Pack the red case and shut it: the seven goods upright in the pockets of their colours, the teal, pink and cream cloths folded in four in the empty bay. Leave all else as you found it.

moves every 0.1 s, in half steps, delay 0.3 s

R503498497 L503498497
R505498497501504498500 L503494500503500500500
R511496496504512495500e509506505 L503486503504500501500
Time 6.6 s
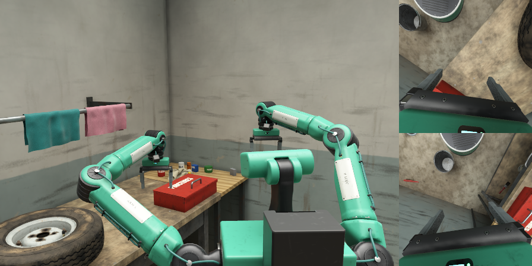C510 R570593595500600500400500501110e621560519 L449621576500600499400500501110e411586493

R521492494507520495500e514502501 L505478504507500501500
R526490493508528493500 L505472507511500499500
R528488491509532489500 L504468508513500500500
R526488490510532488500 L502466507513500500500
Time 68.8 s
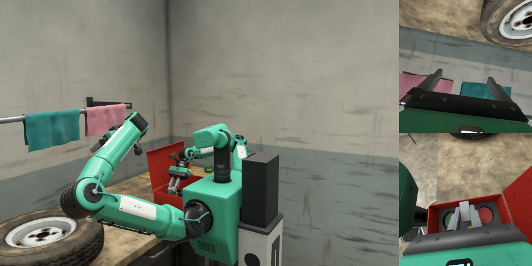C510 R459645631465574443415500553022e554604715 L398573566427550546447500415110e415585460

hold
hold
hold
hold
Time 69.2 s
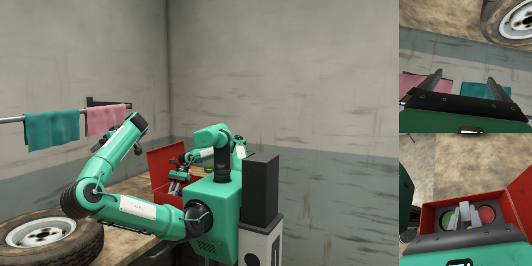C510 R459651630465574443415500553022e554605716 L397573566427550546447500415110e415585460

hold
hold
R503498503
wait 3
R500502497
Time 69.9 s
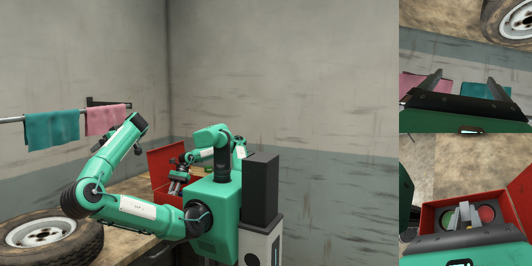C510 R459651631465574443415500553022e554605716 L397573566427550546447500415110e415585460

R500504497
R500502497
R501502498
R501504498
R503506500
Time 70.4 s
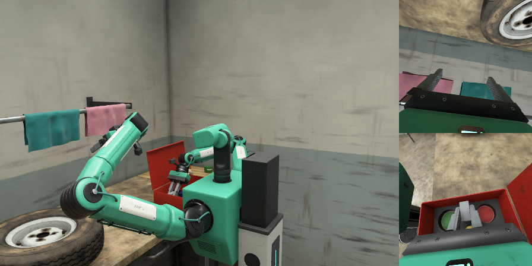C510 R459652631465574443415500553022e554605716 L397573566427550546447500415110e415585460

R503508500
R501510498
R501514498
R503514500
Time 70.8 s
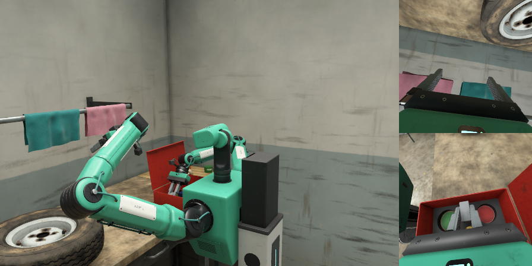C510 R458653631465574443415500553022e553605716 L397573566427550546447500415110e415585460

R503512500
R503510500
R501508498
R500504500
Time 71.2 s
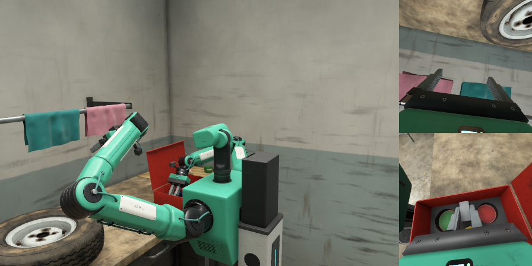C510 R458656631465574443415500553022e553607716 L397573566427550546447500415110e415585460

hold
hold
R503502500
hold
hold
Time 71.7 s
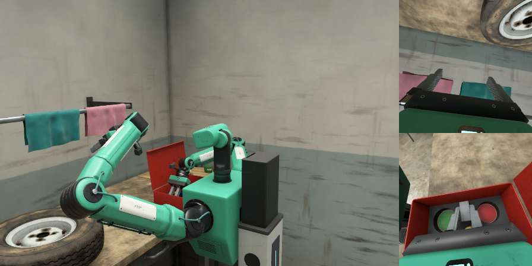C510 R458658631464574443415500553022e552607717 L398573566427550546447500415110e415585460

R503502500500500500507
hold
R501500498
hold
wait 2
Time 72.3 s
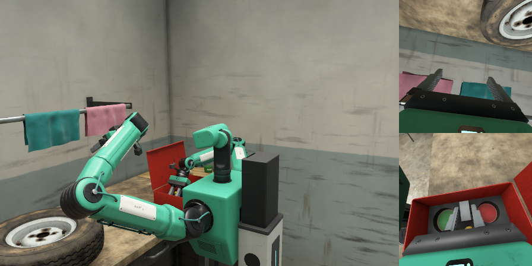C510 R459658631464574443415500553029e553608717 L397573566427550546447500415110e415585460

R503480500503500497500
R502460501505500497503e498476493
R503440503505500497500e503466490
R508426506507500495505
R520430526511500493500
R534442548515500491506
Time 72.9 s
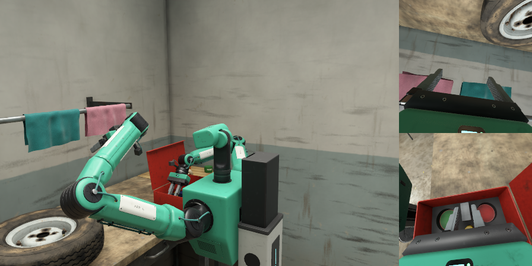C510 R459653631466576445415500553032e553605716 L397573566427550546447500415110e415585460

R547462569515500491500
R557480582516500490504e564520497
R561490587516500490500e565524496
R562492586516500490505e558528495
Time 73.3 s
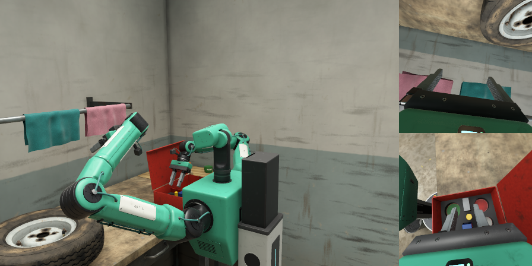C510 R464639639470582452415500553040e558600714 L397573566427550546447500415110e415585460

R562492586517500488500e555528496
R561492587517500488505
R559492589517500488500
R558492588516500490504
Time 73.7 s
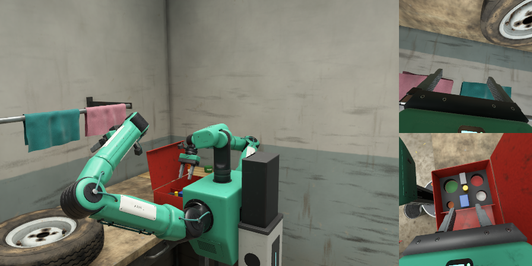C510 R475637655475588460415500553049e572606714 L398573566427550546447500415110e415585460

R556494589516500490500
R554498592515500491504
R551502593512500492500e530524491
R548504593512500492504
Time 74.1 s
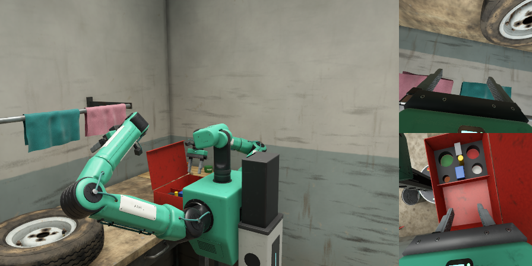C510 R489634677483595472415500553058e583613712 L397573566427550546447500415110e415585460

R548502593512500492500
R548504593512500492504
R547504595513500493500
R547504592513500493504
